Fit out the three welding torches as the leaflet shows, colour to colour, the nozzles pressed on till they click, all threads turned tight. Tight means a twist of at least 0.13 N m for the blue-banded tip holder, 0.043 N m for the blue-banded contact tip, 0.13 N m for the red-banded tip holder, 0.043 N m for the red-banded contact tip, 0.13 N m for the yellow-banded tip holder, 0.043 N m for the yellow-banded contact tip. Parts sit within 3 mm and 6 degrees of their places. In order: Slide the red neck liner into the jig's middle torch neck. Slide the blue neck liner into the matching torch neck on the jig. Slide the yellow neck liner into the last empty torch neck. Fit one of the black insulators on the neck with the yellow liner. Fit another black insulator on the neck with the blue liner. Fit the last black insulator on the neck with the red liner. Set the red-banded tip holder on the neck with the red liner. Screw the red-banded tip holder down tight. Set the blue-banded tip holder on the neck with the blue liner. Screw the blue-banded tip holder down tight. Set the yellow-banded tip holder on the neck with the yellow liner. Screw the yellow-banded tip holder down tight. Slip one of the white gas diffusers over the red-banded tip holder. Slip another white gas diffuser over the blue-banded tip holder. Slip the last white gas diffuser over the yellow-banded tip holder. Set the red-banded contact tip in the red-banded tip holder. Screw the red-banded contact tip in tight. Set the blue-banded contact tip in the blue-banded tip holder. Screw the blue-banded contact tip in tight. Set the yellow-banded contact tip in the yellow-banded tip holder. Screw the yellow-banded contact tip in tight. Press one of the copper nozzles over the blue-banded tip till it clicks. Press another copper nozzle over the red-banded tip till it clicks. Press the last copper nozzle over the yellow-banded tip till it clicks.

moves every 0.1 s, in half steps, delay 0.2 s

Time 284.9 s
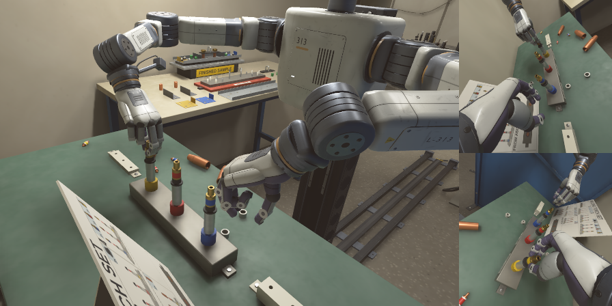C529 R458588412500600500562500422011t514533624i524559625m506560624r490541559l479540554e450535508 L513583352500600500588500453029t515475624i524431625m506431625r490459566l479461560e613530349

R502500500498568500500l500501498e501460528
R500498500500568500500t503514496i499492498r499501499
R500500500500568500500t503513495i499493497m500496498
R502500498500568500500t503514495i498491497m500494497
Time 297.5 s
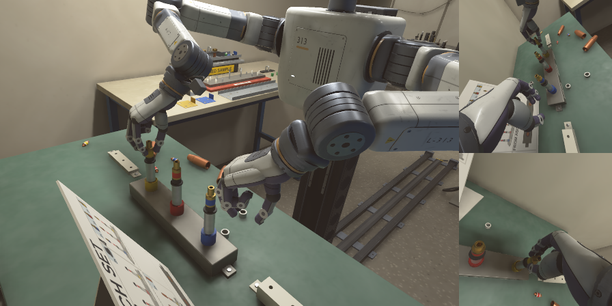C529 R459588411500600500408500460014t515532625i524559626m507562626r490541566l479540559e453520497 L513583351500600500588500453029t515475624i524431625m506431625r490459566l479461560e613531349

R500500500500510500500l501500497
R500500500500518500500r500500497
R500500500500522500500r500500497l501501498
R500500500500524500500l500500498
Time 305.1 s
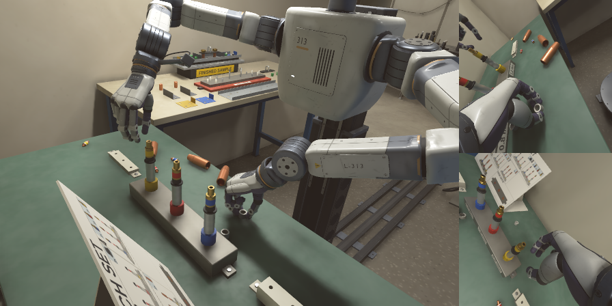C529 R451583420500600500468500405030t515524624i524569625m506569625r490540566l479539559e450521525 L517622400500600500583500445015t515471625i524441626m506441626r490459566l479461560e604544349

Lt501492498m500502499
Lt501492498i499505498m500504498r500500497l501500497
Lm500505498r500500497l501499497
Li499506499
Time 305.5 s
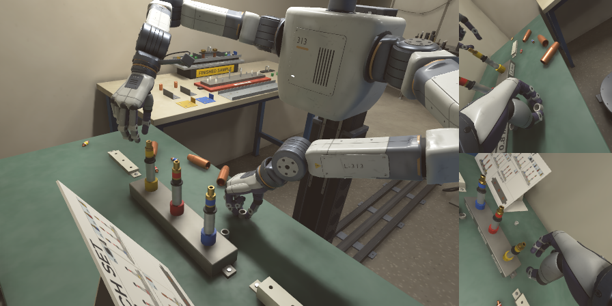C529 R451583420500600500468500405030t515524624i524569625m506569625r490540566l479539559e450521525 L517622400500600500583500445013t515468624i524441625m506440625r490459563l479461557e604544349

Lt501492498r500500497l500500498
Lt501491498r500500497l500500498
Ll500500498
L500494500t501490498r500499497l500499498
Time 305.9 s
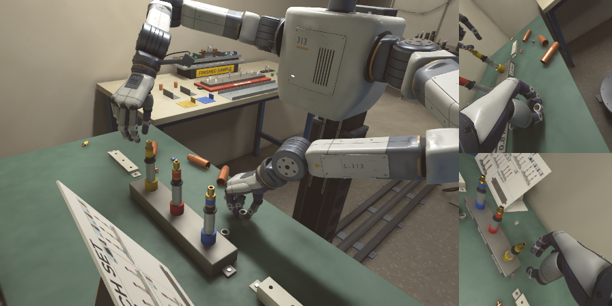C529 R451583420500600500468500405030t515524624i524569625m506569625r490540566l479539559e450521525 L517622400500600500583500445013t515469624i524442626m507440625r490460560l479460554e604544349

L500484500
L500462500t501490497l500499499
L500440500500498500500i499506498r499499499l500499499
L496414498
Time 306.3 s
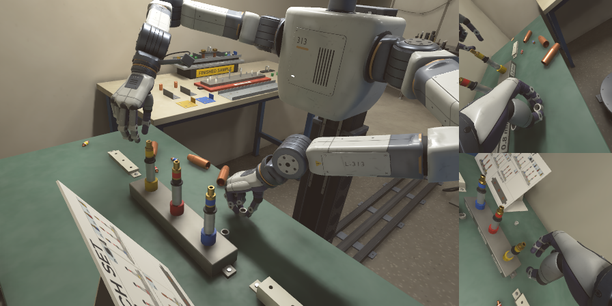C529 R451583420500600500468500405030t515524624i524569625m506569625r490540566l479539559e450521525 L517620400500600500583500445012t515468624i524442626m507440625r491459557l479459552e604544349

L492398498500496500500t501489497m499505498r499499499
L476394494r500499499e492448498
L458402491500496498500e474450501
R498500500 L430414483500496498500e450458503
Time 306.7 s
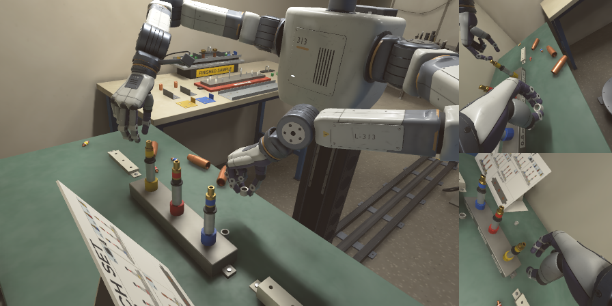C529 R451583420500600500468500405030t515524624i524569625m506569625r490540566l479539559e450521525 L516602399499600500585500447012t515468624i524442626m506440625r490458556l478458551e606537348

L412426478502496500500e436472507
L399432474500496500500e420474514
L397436474500496500500e418476518
L404450478500496500500e420480522
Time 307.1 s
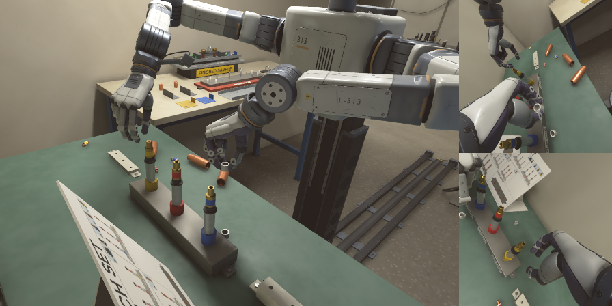C529 R451583420500600500468500405030t515524624i524569625m506569625r490540566l479539559e450521525 L501584396500600500586500449012t515468624i524442626m506441625r490457556l478458551e598529349

L414464478500496500500
L436486483
L456502487500496502500
L478514494
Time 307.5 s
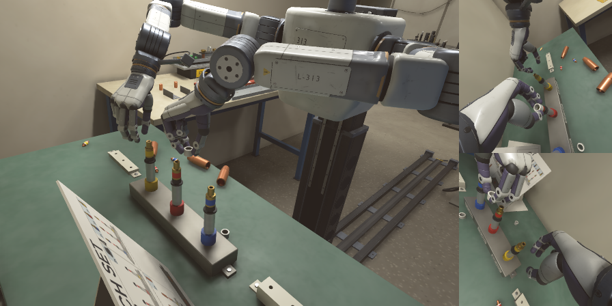C529 R451583420500600500468500405030t515524624i524569625m506569625r490540566l479539559e450521525 L482575391501600500587499451012t515468624i524442626m506441625r490457556l478458551e582525353

L492516498
L500512500
hold
hold
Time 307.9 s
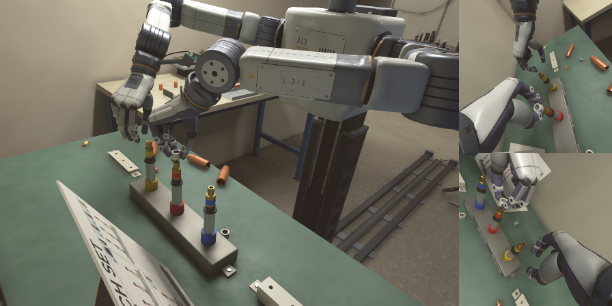C529 R451583420500600500468500405030t515524624i524569625m506569625r490540566l479539559e450521525 L478578390500600501588500452012t515468624i524442626m506441625r490457556l478458551e577526355

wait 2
L500502498
L500502498502500500500
L500506498504500500500
L500508498504500500500
L500512500504500500500
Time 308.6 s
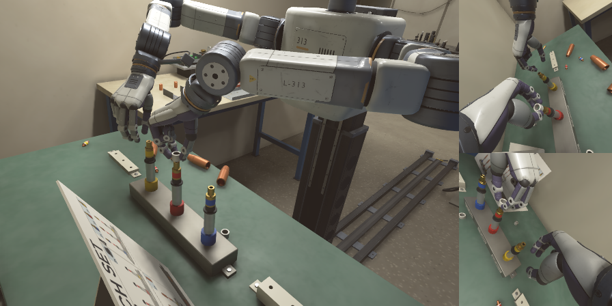C529 R451583420500600500468500405030t515524624i524569625m506569625r490540566l479539559e450521525 L478578390500600501588500452012t515468624i524442626m506441625r490457556l478458551e577527355

L500514500t500489497i498507497
L500518500
L500520500
L500516500
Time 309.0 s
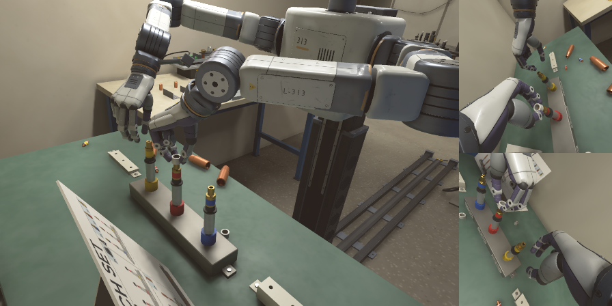C529 R451583420500600500468500405030t515524624i524569625m506569625r490540566l479539559e450521525 L478580390500600503588502452012t515468624i524442626m506440625r490457556l478458551e577529355

L500510500
hold
hold
hold
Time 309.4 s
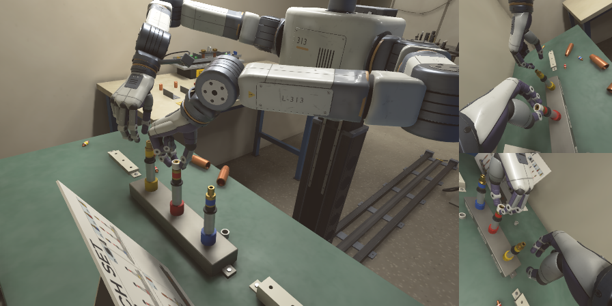C529 R451583420500600500468500405030t515524624i524569625m506569625r490540566l479539559e450521525 L478583390500600503588502452012t515468624i524442625m506440625r490457556l478458551e577531354

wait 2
Lt501494499i499503499m500502499
Lt500501500i500501500m500501500
Lt500502500i500498500m500498500
Lt500504500i500496500m500496500
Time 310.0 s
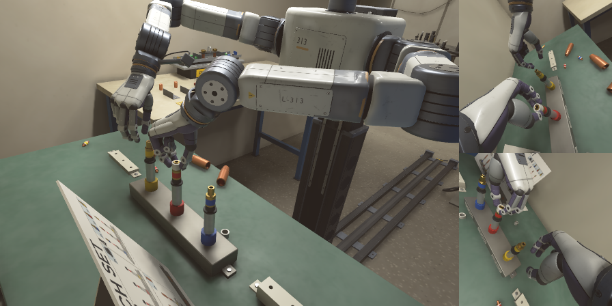C529 R451583420500600500468500405030t515524624i524569625m506569625r490540566l479539559e450521525 L478583390500600503588502452013t515468624i524442625m506440625r490457556l478458551e577531354

Lt500507500i500489500m500491500r500501502l500501501
Li500490500r500502506l501503503
Lt500503500i500494500r500501505l500502505
Lr500501503l500501503
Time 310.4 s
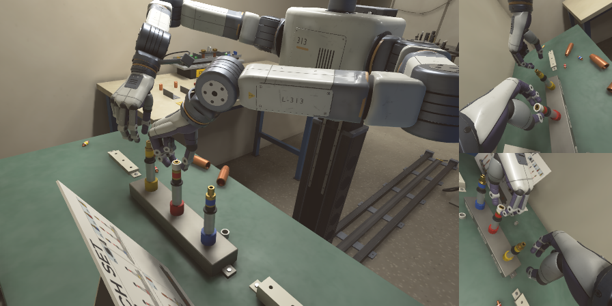C529 R451583420500600500468500405030t515524624i524569625m506569625r490540566l479539559e450521525 L478583390500600503588502452025t515474624i524434626m506434625r490458557l478459552e577531354

Lr500500502l500500502
Lr500500502l501500502
Lr500500502
Lr500500502
L500498500r500500502l500500502
L500494498r500500502
L494494494r500500502l500500502
